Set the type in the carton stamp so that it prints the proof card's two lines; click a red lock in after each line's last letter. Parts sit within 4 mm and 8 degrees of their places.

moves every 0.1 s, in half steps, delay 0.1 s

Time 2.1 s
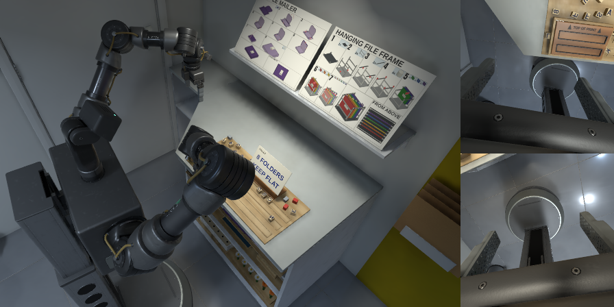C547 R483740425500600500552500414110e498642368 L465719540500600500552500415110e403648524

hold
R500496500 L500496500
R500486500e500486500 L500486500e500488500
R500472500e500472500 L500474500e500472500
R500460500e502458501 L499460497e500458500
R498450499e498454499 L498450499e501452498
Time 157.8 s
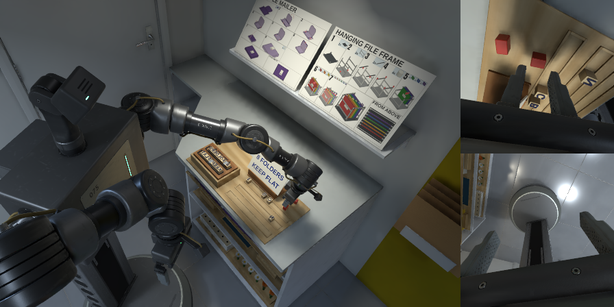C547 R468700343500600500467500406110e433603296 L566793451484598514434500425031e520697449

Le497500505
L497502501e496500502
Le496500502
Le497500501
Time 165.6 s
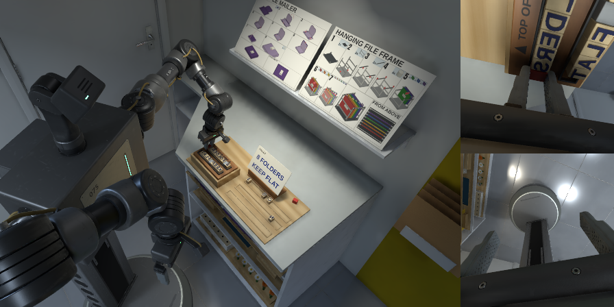C547 R468700343500600500466500406110e433602296 L480785525487598517421500438021e457678546

L499500497498500499510
hold
L499486497500502500500
L502468497498510499500
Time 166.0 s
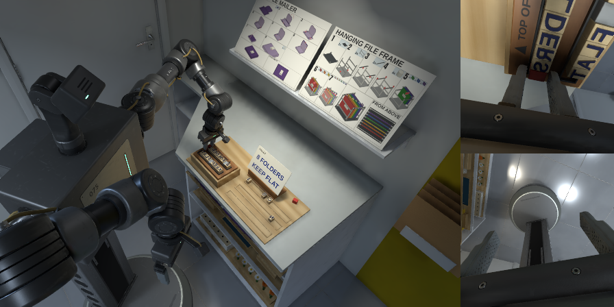C547 R468700343500600500467500406110e433602296 L480785525487598517421500439031e456678546

L511454491495540497500
L521446483492572494500e456494512
L534450470490592493500e464500510
L546458461488598492500
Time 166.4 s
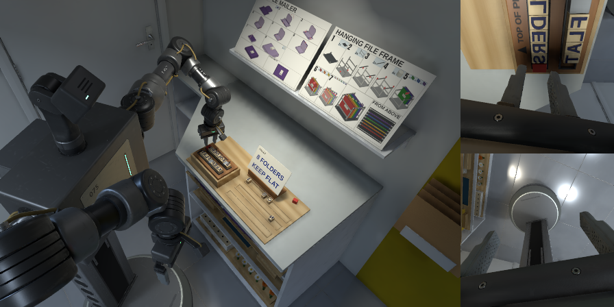C547 R468700343500600500467500406110e433602296 L484775521498599515403501476031e449677548

L556468453486598496500
L559474451485598497500
L564478447486600500500
L566482445486598503500
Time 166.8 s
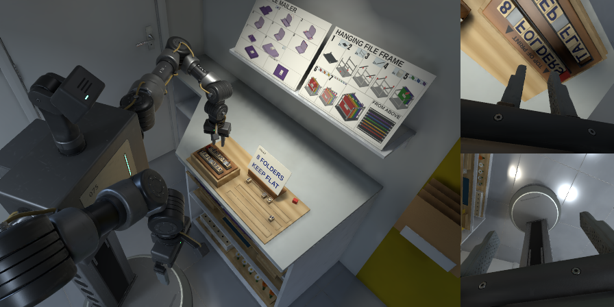C547 R468700343500600500467500406110e433602296 L495769512506600503409504542031e451676548

L567486444487596506500
L568488442486596507500
L570490443489596509500
L571494441491596511500
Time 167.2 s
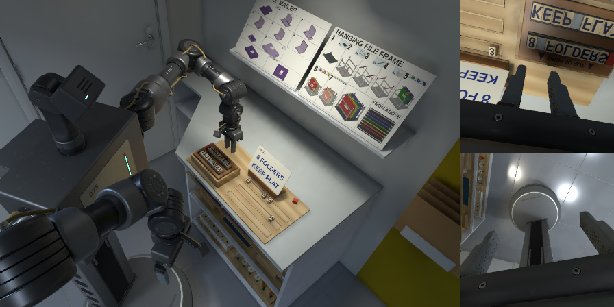C547 R468700343500600500467500406110e433602296 L508767500499600492454507589031e466677543

L573496441493596510500
L573498441495596511500e617496429
L573498438497596512500e622480411
L575498439498594513500e625462393
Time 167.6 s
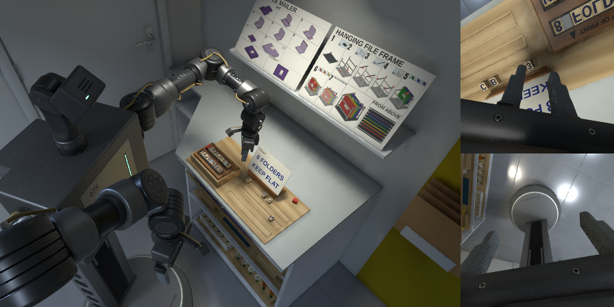C547 R468700343500600500467500406110e433603296 L523766488485599493518510598031e490676528

L573502441501594513500e617462379
L577504443504596512500e609472366
L577506443507596512500e597484355
L578508441509594511503
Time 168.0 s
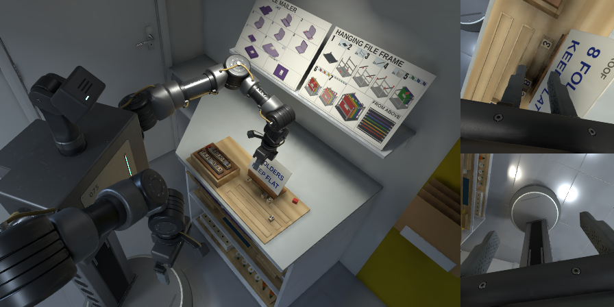C547 R468700343500600500467500406110e433602296 L538767476476597508573512567031e511671502

L577512443511594509500
L578516441510596507500
L577518443511594505500
L578522444512596503500
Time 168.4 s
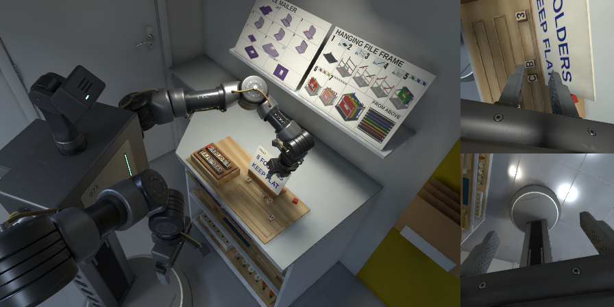C547 R468700343500600500467500406110e433602296 L553770465483594529598515511034e522672472

L578528449513594502500
L581536451514592500500
L579554461511576498500
L577570472508558498500e491584431
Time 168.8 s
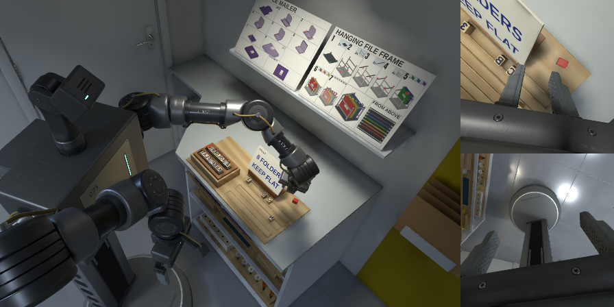C547 R468700343500600500467500406110e433602296 L569777455504591542587517454034e523678450

L553576500504532498500e489594459
L529574517e486588478
L510552524
L502534516
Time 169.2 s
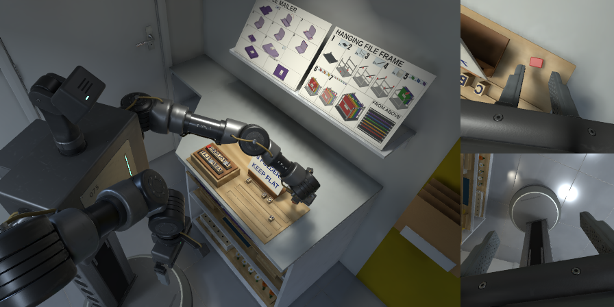C547 R468700343500600500467500406110e433603296 L577790456510590542580518443034e520695443

hold
hold
hold
hold
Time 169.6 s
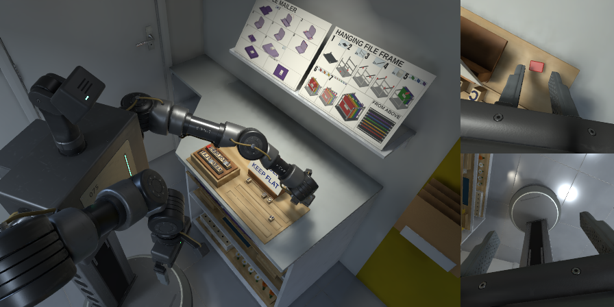C547 R468700343500600500467500406110e433602296 L577791456511590542580517443034e520696443

hold
L503522514500498500500
L504540522500496500500
L504544522
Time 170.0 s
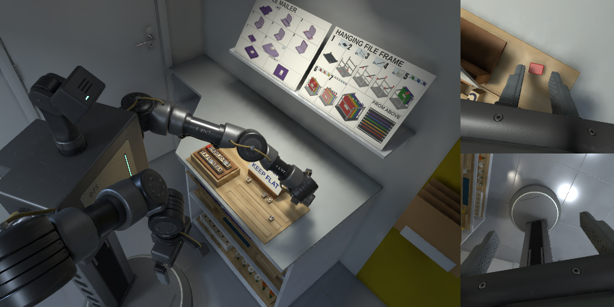C547 R468700343500600500467500406110e433603296 L577795459510590542581518444034e518702442

L506530513
L503516507e484536484
Le489522491
L499500502
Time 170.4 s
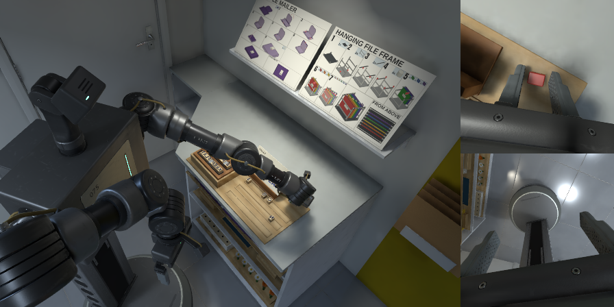C547 R468700343500600500467500406110e433602296 L578799460510590542581517444034e515710438

hold
hold
L502500501500500500480
hold
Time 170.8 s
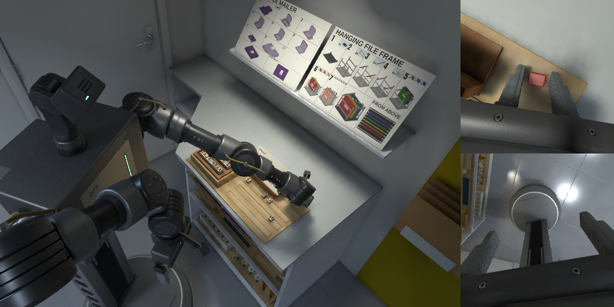C547 R468700343500600500467500406110e433602296 L578799461510590542581517444034e515710439

hold
L498500499
hold
hold
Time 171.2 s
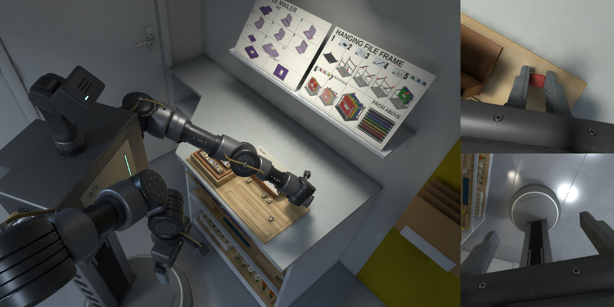C547 R468700343500600500467500406110e433602296 L578799460510590542581517444021e515710438

hold
L500500500500500500490
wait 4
L499488494e512474511
L494470487500498500500
L483436474500492500500
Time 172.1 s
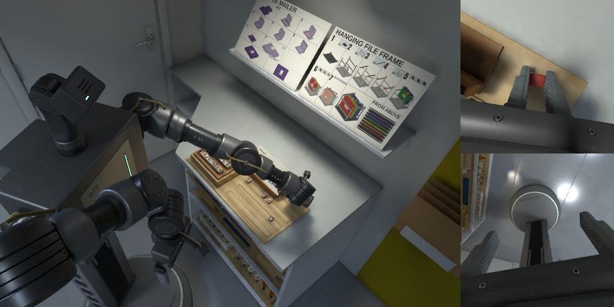C547 R468700343500600500467500406110e433603296 L578797459510590543581517444021e517705440

L462418467500484500500
L425426479498472499500
L389450500500462500500e514420591
L371470520500458500500e504440594
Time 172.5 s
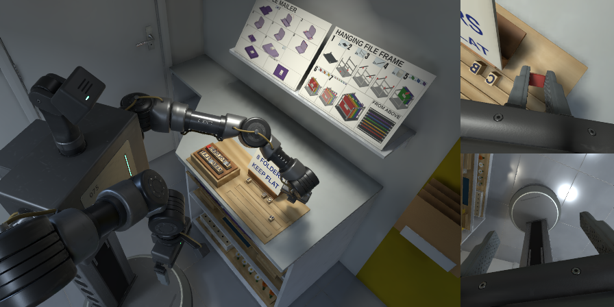C547 R468700343500600500467500406110e433603296 L565784455504590543590516458021e522686455

L366478531499458502500e499450588
L368484539499458502500e495458583
L366486545499460502500e489464584
L367488551502460501500
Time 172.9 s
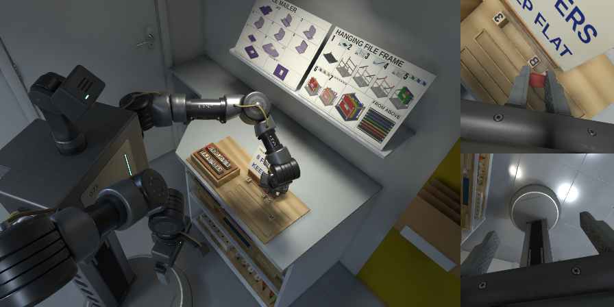C547 R468700343500600500467500406110e433603296 L539780462493590542598515484021e522677472

L368488556502460501500
L371494563502460501500
L375494568500462500500
L379494573499462502500
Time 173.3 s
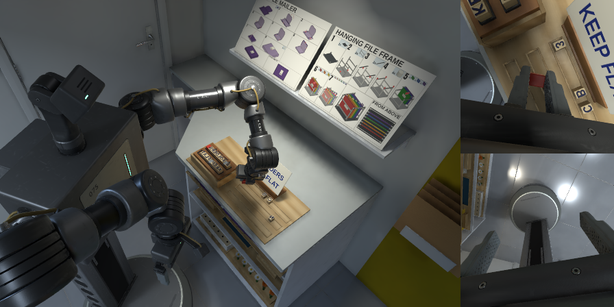C547 R468700343500600500467500406110e434602296 L515778474484591539599514509021e516676491

Re500502500 L382494580499460502500e446498606
L385494585502460501500
L392494586502462501500
L398494591502464501500
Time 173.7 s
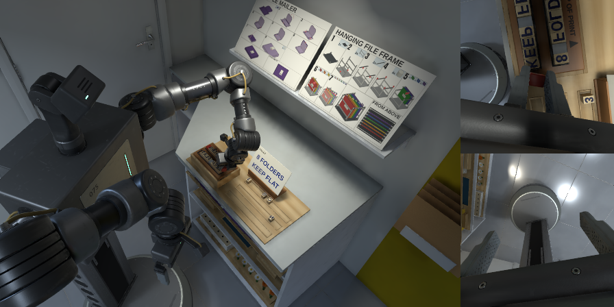C547 R468700343500600500467500406110e433602296 L493777490474591533593514534021e504676513

L404496597500462500500
L412498602501464498500
L422500602501466498500
L439504587502476501500
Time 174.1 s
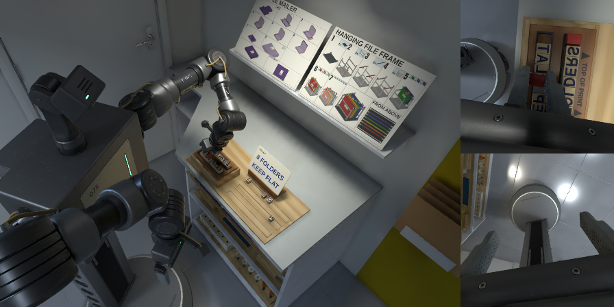C547 R468700343500600500467500406110e434602296 L475776510467591526582513556021e479678536

L457508568502488501500
L480512537
L496512514
L502508501
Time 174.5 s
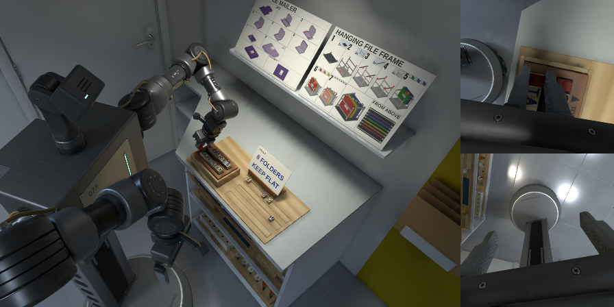C547 R468700343500600500467500406110e433602296 L470778520465591525578513561021e468679542

hold
hold
hold
hold
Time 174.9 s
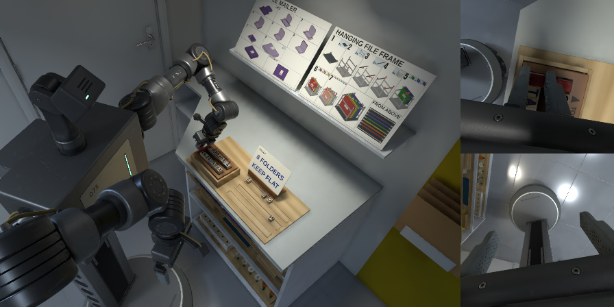C547 R468700343500600500467500406110e434602296 L470779520465590525578513561021e468679542

L502512497
L504522493500498500500e516508491
L506522492e514510490
L507514490
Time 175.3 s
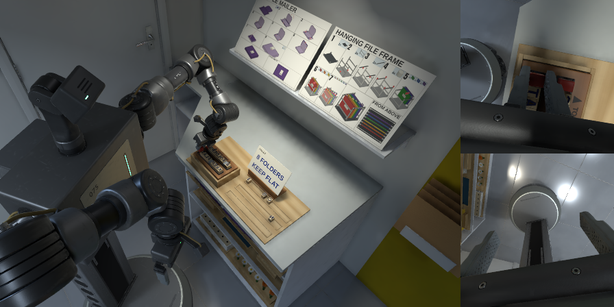C547 R468700343500600500467500406110e433603296 L470782519465590525578513561021e471681540

L504508493
L504506498
L504506501
L505506503501500498500
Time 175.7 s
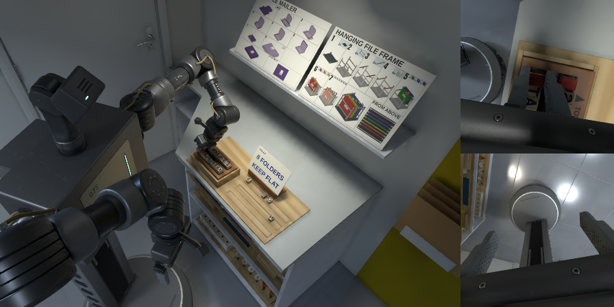C547 R468700343500600500467500406110e433603296 L471783518465590525578513561021e472681539

L503506499506500492500
L499504497510500485500
L498508496511500483500
L498508499509500487500
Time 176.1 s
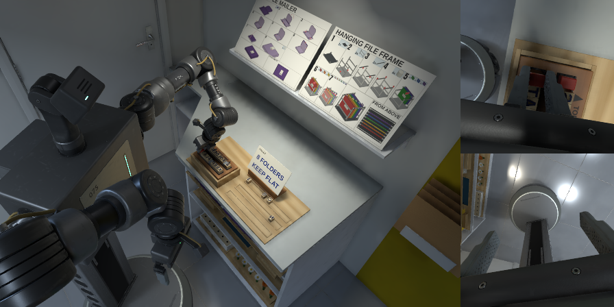C547 R468700343500600500467500406110e433603296 L471784518472591530579504562021e473681539

hold
L503504499
hold
hold
